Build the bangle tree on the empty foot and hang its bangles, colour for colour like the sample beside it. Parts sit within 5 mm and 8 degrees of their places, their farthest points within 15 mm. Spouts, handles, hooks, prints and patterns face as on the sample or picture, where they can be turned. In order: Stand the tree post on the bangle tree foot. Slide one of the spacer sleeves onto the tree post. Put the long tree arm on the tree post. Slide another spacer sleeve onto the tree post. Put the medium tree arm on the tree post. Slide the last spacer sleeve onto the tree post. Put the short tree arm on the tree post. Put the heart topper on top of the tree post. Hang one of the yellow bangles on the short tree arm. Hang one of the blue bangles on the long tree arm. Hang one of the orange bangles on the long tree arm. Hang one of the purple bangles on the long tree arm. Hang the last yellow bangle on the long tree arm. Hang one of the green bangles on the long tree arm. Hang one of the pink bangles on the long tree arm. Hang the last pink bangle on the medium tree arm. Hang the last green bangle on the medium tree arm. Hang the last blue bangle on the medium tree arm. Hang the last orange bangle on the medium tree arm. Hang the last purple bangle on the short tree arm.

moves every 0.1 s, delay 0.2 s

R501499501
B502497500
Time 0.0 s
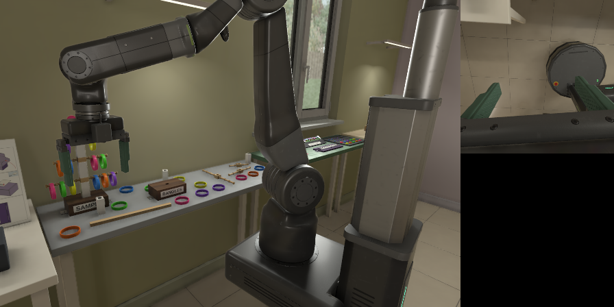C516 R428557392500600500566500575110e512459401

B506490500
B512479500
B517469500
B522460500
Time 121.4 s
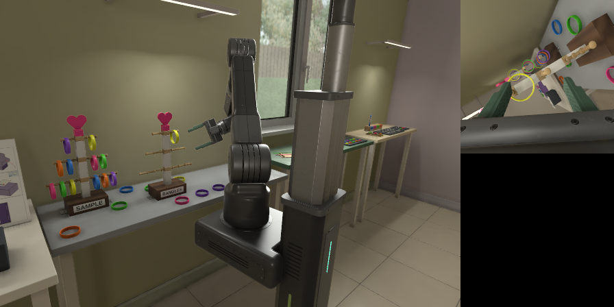C516 R459574560412538471544588480076e509480515

R540522531517501489500
R540523532517501489500
R540522532517501488500
R540522532517501488500
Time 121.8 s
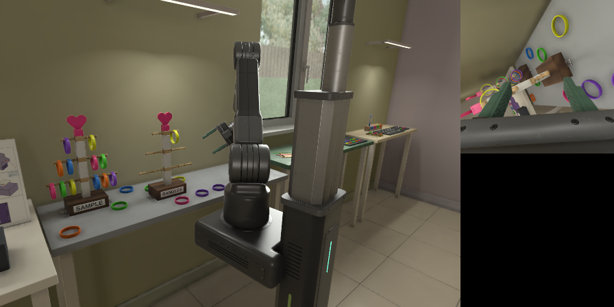C516 R476584574419557484558582501076e514483518

R540521532517501489500
R540521533517501489500
R540521533517501488500
R540521533517501488500
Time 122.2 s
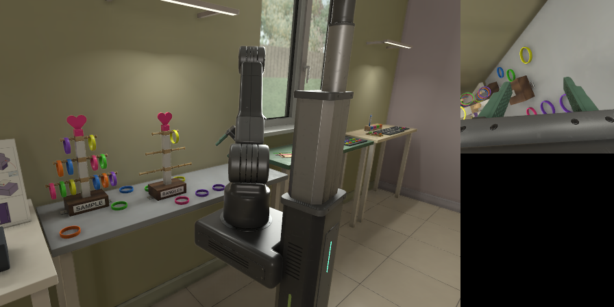C516 R493593589429571500570569519076e519486522

R540520533517501488500
R540520533517501488500
R540519533517501489500
R540519533517501489500
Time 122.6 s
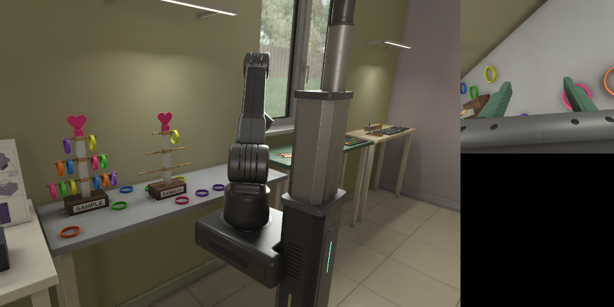C516 R510602603442579519580550533076e524491526

R541519533517501488500
R540518533517501488500
R540517533516501489500
R535515529514501490500
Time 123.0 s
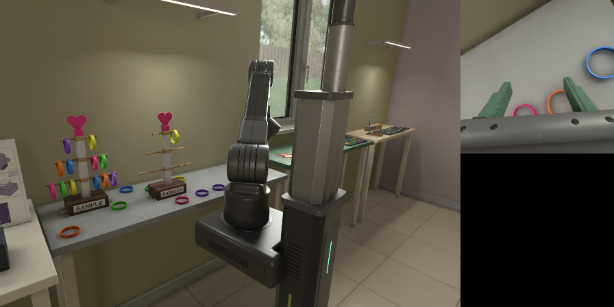C516 R527611618455580539586528542076e530498531

R530513525513501491500
R521508517510501493500
R513505510506501496500
R506502504
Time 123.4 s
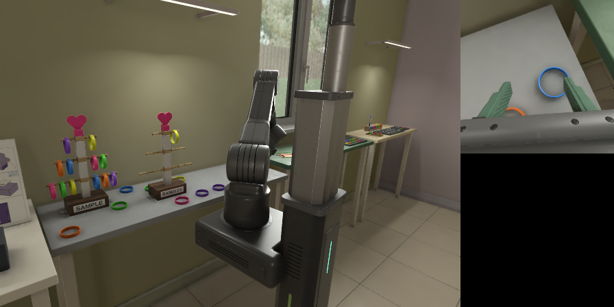C516 R542618631467576556589506545076e536507536

hold
hold
hold
hold
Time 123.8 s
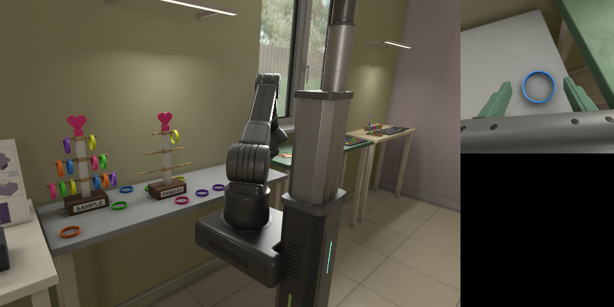C516 R546619634470574560589500545076e537509537

R499505502
R498513504
R497519506
R497519505500499499500
R497514504
R498509502501500500500
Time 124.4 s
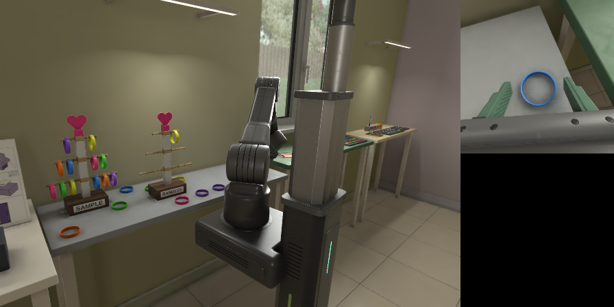C516 R545624636470574560589500545076e537513539

R499504501
hold
hold
hold
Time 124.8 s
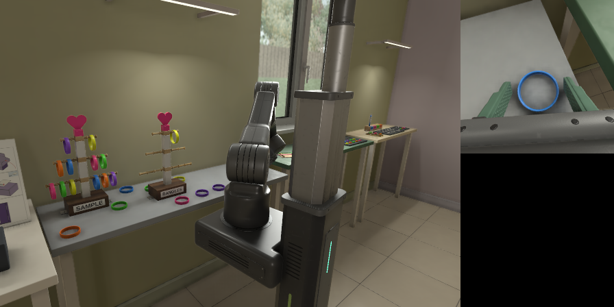C516 R545629637470574560589500545076e537517542

R500499499500500500495
hold
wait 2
R500499499500500500495
hold
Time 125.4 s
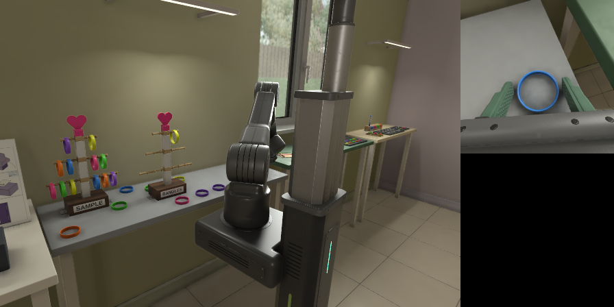C516 R545629637470574560589500545071e537517542

R500499499500500500495
hold
R500498499500500500495
hold
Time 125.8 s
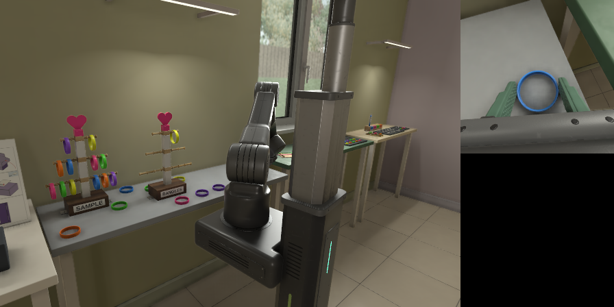C516 R545629637470574560589500545061e537517542

R500499499500500500495
hold
R499494499
R499485498
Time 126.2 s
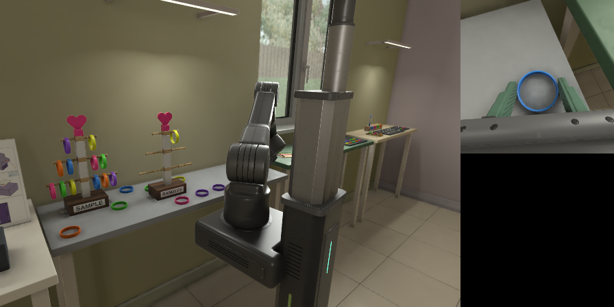C516 R545629637470574560589500545060e537517542

R491479491497501503500
R478479481491502507500
R467483473487503511500
R463489470485504512500
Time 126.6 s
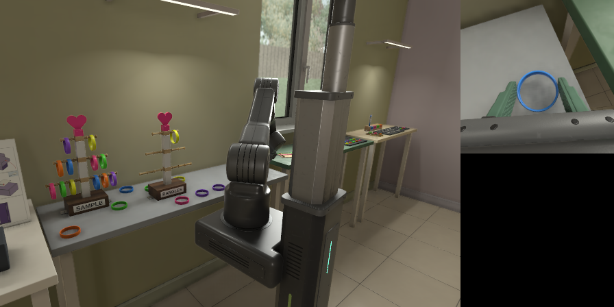C516 R542623635468575558590504544060e536513540

R463493468485504512500
R462493468485503513500
R463493468485503513500
R462493469485504513500
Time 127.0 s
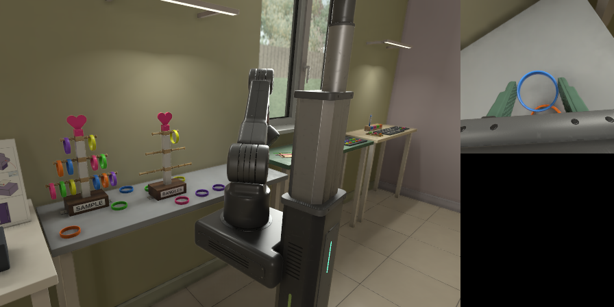C516 R527619622458580543589528535060e530505536

R462493468484504512500
R463492468484503512500
R463492468485503513500
R463493469485504513500
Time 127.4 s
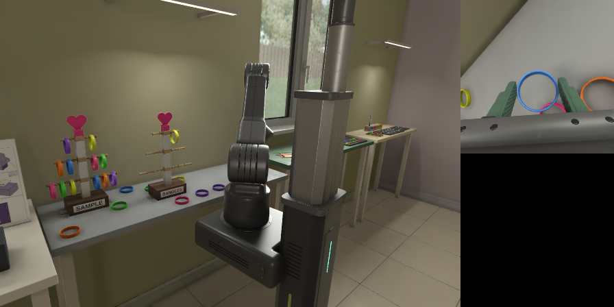C516 R511616609446579528584550521060e525500533

R462492469485504512500
R462492469484503512500
R463491469484503513500
R463491469485504513500
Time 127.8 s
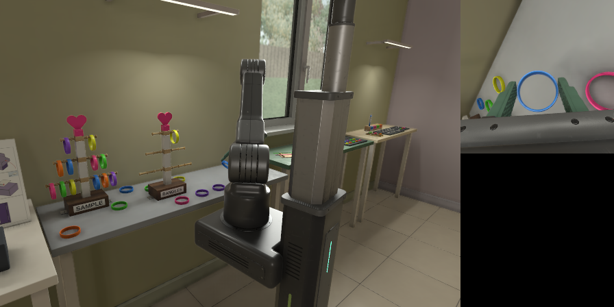C516 R495613596433573514574567503060e521496531

R464491469485504512500
R463491469485504512500
R463491470485503512500
R464490470485503512500
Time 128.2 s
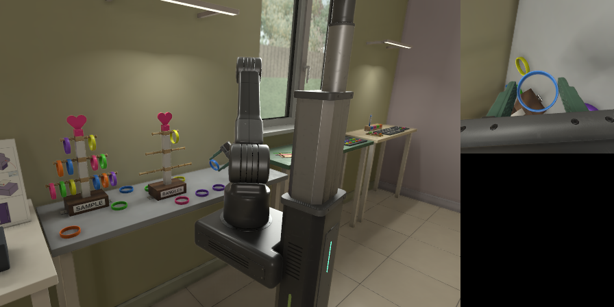C516 R479610583422562502561577482060e517495530

R467491472485503512500
R471492475487503510500
R477493481490502508500
R484494487493502506500
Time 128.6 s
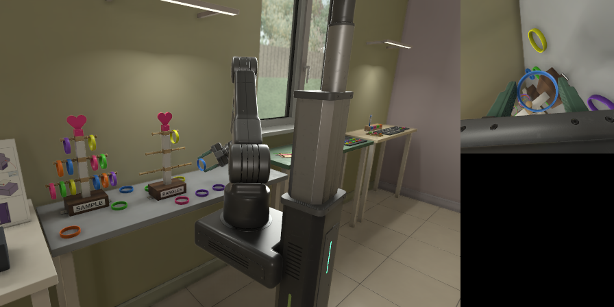C516 R465607571412548494546580462060e512494530

R492497492
R497499496499500501500
hold
R500499499
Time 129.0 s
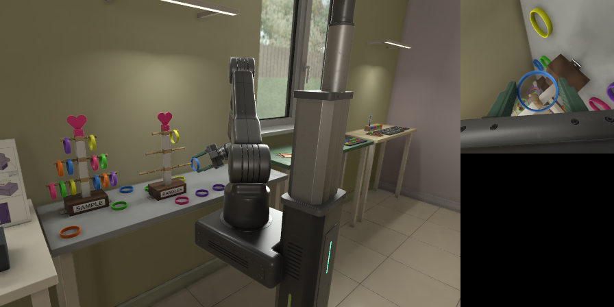C516 R459605566409541492540579454060e510495530

hold
R497499496
R491500491
R483500484
R475500478
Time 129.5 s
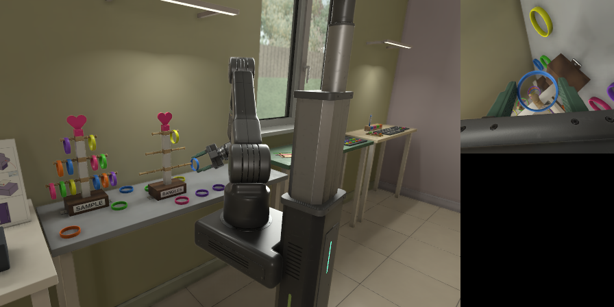C516 R458605566409541492540579454060e509495530

R470500474
R470501474
R474501476500501501500
R479502480
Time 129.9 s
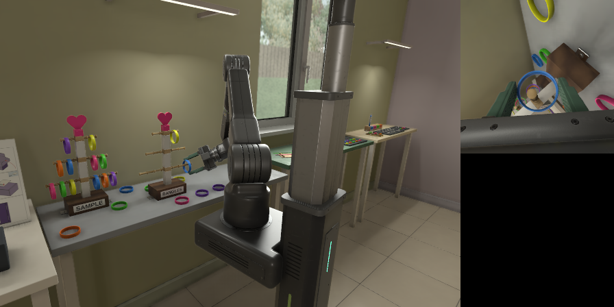C516 R448605557409541492540579454060e503493527

R486504486
R492506493
R497506497
hold
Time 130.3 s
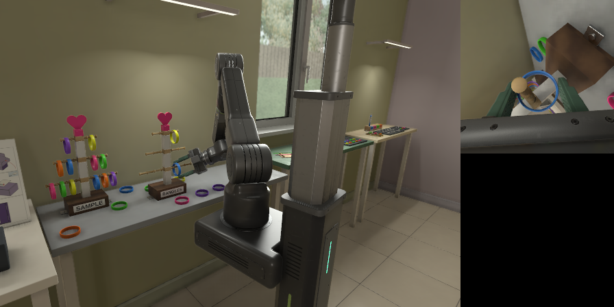C516 R439607549409541493539579453060e497492526

hold
hold
hold
R500499498500500500516
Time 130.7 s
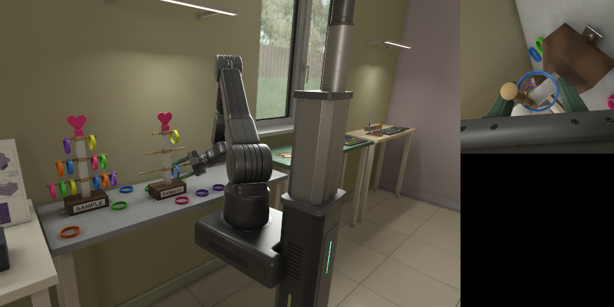C516 R439608549409540493539579453060e496494527

hold
hold
hold
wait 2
R502499499
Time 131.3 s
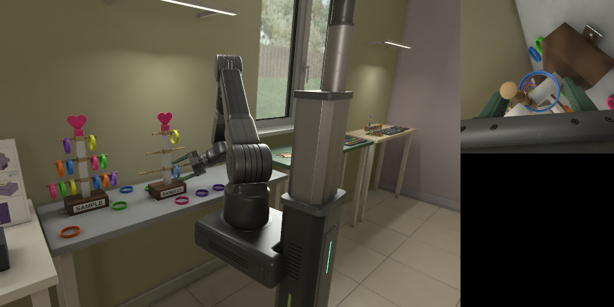C516 R439608549409540493539579453076e496493527

R508496501501500499500
R515493504501500498500
R523491513501502494500
R530491524501505488500
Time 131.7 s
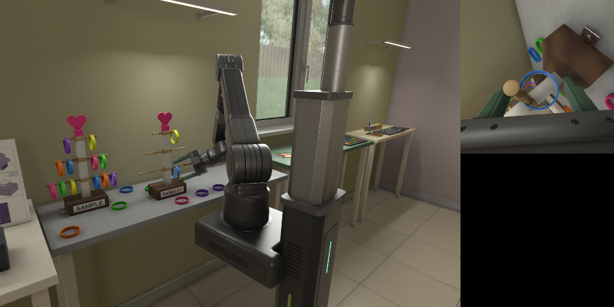C516 R441608550409541493540579454076e497493527

R533494530501506484500
R534498530501507483500
R535502529501507483500
R537505527502507482500
